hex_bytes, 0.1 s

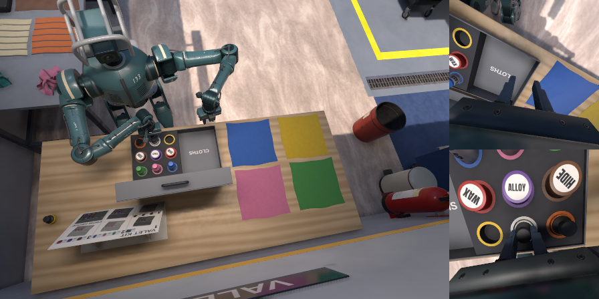R -271 1205 449, 4 98 -17, -97 -1 -25, 26. L 24 1082 519, 0 100 -2, 91 1 40, 36. Base. Camera 1287, 9 94 32, 99 -10 0

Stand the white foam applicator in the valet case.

7FE7FF80D800800800C43800800800800800800ACE800800800
